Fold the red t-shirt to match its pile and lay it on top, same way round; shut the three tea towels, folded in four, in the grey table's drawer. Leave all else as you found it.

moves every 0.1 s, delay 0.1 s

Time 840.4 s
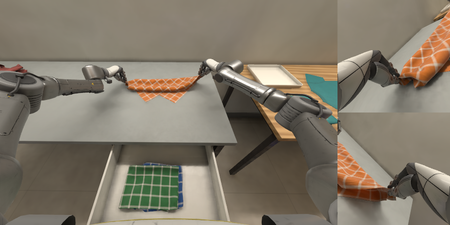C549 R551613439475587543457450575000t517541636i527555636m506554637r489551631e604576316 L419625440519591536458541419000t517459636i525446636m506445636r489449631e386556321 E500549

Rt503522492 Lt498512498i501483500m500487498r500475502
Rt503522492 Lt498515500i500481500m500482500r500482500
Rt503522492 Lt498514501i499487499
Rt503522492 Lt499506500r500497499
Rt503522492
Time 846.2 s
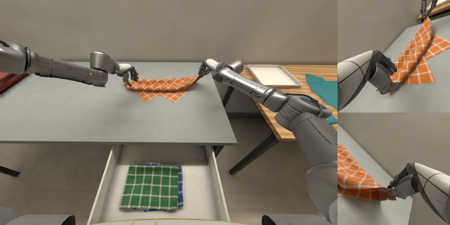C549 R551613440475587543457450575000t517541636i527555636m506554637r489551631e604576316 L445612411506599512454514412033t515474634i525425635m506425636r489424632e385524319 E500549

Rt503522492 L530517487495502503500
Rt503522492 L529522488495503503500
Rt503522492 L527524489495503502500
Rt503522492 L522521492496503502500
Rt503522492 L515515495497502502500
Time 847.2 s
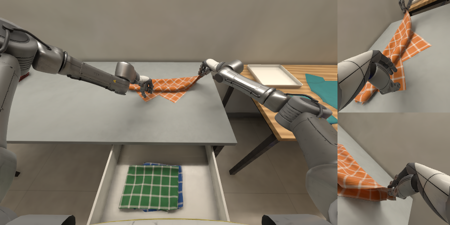C549 R551613439475587543457450575000t517541636i527555636m506554637r489551631e604576316 L463627404500600501448501414033t515474634i525425635m506425636r489424632e399527327 E500549

Rt503522492
Rt503522492 L499500499
Rt503522492
Rt503522492
Rt503522492
Rt503522492
Rt503522492
Rt503522492
Rt503522492
Rt503522492
Rt503522492
Rt503522492
Rt503522492
Rt503522492
Rt503522492
Rt503522492
Rt503522492
Rt503522492
Rt503522492
Rt503522492
Rt503522492
Rt503522492
Rt503522492
Rt503522492
Rt503522492
Rt503522492
Rt503522492
Rt503522492
Rt503522492
Rt503522492
Rt503522492 L499500499
Rt503522492 L500504499
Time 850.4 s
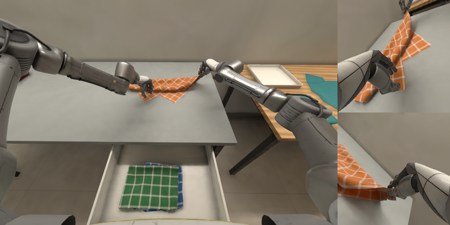C549 R551613439475587543457450575000t517541636i527555636m506554637r489551631e604576316 L463627404501600501448501414033t515474634i525425635m506425636r489424632e398527327 E500549

Rt503522492 L500508499
Rt503522492 L500512499
Rt503522492 L500514499
Rt503522492 L500511499
Rt503522492 L500507499
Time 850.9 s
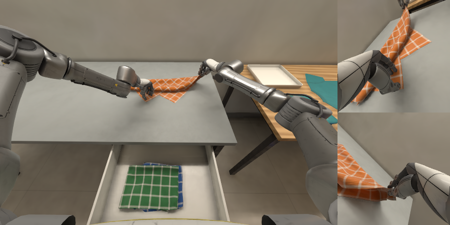C549 R551613439475587543457450575000t517541636i527555636m506554637r489551631e604576316 L463632404500600500448501414033t515474634i525425635m506425636r489424632e398532328 E500549

Rt503522492
Rt503522492 Lt500499500
R499499498t503522492
Rt503522492
Rt503522492 Li500501500
Rt503522492
Rt503522492 L500501499
Rt503522492 L500502499m500501500
Rt503522492
Rt503522492 Li501499501
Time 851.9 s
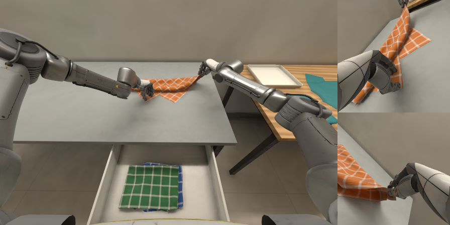C549 R551613440475587543457450575000t517541636i527555636m506554637r489551631e604576316 L463634404500600501449501414032t515474634i525426635m506426635r489424632e398534328 E500549

Rt503522492 L499503498
Rt503522492 Lt500499501
Rt503522492 L499502498m500499500
Rt503522492 Li500499500
Rt503522492
Rt503522492 L500503498t500501500
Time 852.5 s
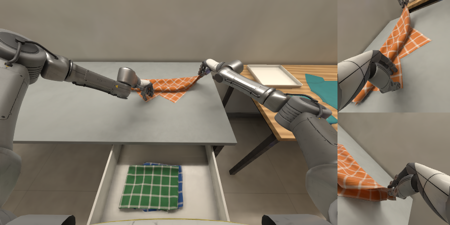C549 R551613440475587543457450575000t517541636i527555636m506554637r489551631e603576316 L463633404501600501449501414031t515473635i525425636m506425635r489424632e398534328 E500549

Rt503522492
Rt503522492
Rt503522492 Lt500501500
Rt503522492
Rt503522492
Rt503522492 Lt500497500i500502500m500502500r500503500
Rt503522492 L499503498t501495500i500506500m500505500r500506500
Rt503522492 L499503498501500499500t501494500m500505500r500506500
Rt503522492 Lt501494500i500506500m500505500r500506500
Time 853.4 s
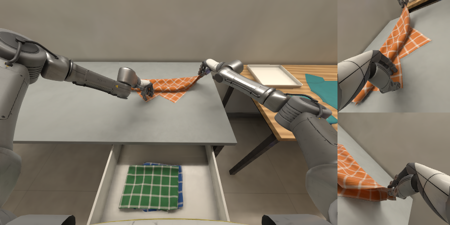C549 R551613440475587543457450575000t517541636i527555636m506554637r489551631e603576316 L463633404501600501448501414026t515471635i525429636m506428635r489429632e398535328 E500549

Rt503522492 L499503498t501495500i500506500m500505500r500506500
Rt503522492 Lt501495500i500506500m500505500r500506500
Rt503522492 L499503498t501495500i500507500m500505500r500506499
Rt503522492 L499502498t501494500i500507500m500505500r500506499
Rt503522492 Lt501495500i500507500m500505500r500506500
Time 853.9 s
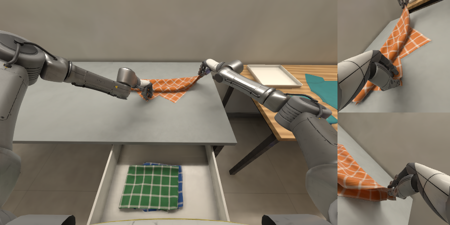C549 R551613440475587543457450575000t517541636i527555636m506554637r489551631e603576316 L463633404501600501448502414010t516464635i525438636m506436636r489438631e397535328 E500549

Rt503522492 L499502498t501495500i499507499m500505500
Rt503522492 Lt501495500i499507499m500505500r500505500
Rt503522492 Lt501495500i500506499m500506500r500506500
Rt503522492 Lt501494500m500506500
Rt503522492 Lt500498499m500506499
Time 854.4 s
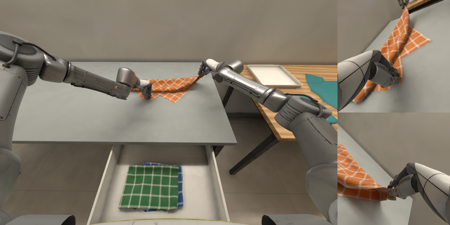C549 R551613440475587543457450575000t517541636i527555636m506554637r489551631e603576316 L463633404501600502448502414000t517459635i526445636m506443636r489447632e397535328 E500549

Rt503522492 L499503498t501490497i498506498m500504498
Rt503522492 Lt502483495i497509497m500505497
Rt503522492 Lt503476492i496512495m499507496
Rt503522492 Lt503477492
Rt503522492 Lt503477492
Rt503522492 L500502499t503478492
Rt503522492 Lt503478492
Rt503522492 Lt503478492
Rt503522492 Lt503478492
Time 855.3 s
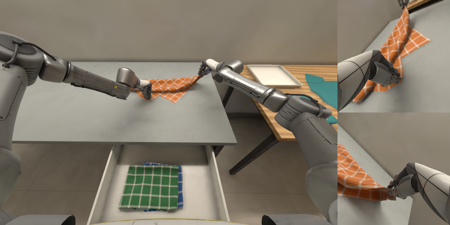C549 R551613440475587543457450575000t517541636i527555636m506554637r489551631e603576316 L463633404501600502448502414000t517458636i527445636m506445636r489448632e397535328 E500549

Rt503522492 Lt503478492
Rt503522492 L499501498t503478492
Rt503522492 L499498498t503478492
Rt503522492 L500493498t503478492
Rt503522492 L500487497t503478492
Rt503522492 L500483496t503478492
Rt503522492 L500481496t503478492
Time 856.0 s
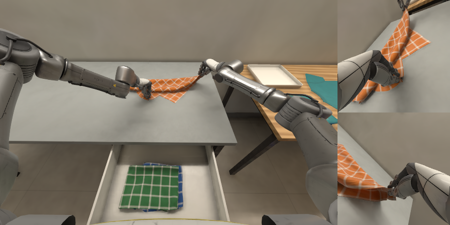C549 R551613439475587543457450575000t517541636i527555636m506554637r489551631e604576316 L463630403501600502448502414000t517458635i527445636m506445636r489448632e396533327 E500549

Rt503522492 L500481496499500501500t503478492
Rt503522492 L500481496t503478492
Rt503522492 L500483497t503478492
Rt503522492 L500487497t503478492
Rt503522492 L500490497t503478492
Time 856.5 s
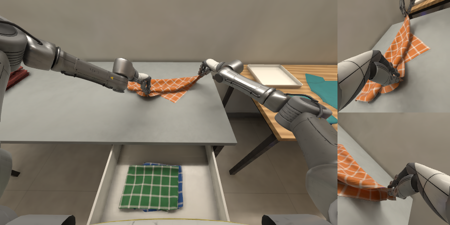C549 R551613439475587543457450575000t517541636i527555636m506554637r489551631e604576316 L463620402501600501448501414000t517458635i527445636m506445636r489448632e397522325 E500549

Rt503522492 Lt503478492
Rt503522492 Lt503478492
Rt503522492 L500499499t503478492
Rt503522492 Lt503478492
Rt503522492 Lt503478492
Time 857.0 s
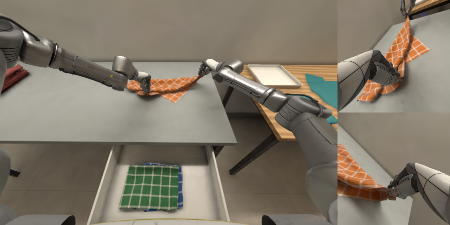C549 R551613439475587543457450575000t517541636i527555636m506554637r489551631e604576316 L463619401500600501448501414000t517458635i527445636m506445636r489448632e397521325 E500549

Rt503522492 Lt503478492
Rt503522492 L499499498t503478492
R499494493499500500500t503522492 L496494498501501499500t503478492
R498489487t503522492 L492487498503502498500t503478492
R497481479498499499500t503522492 L487479497504502497500t503478492
R496475473497498498500t503522492 L483473497505502497500t503478492
R496472470497498498500t503522492e519485492 L482469496506503496500t503478492
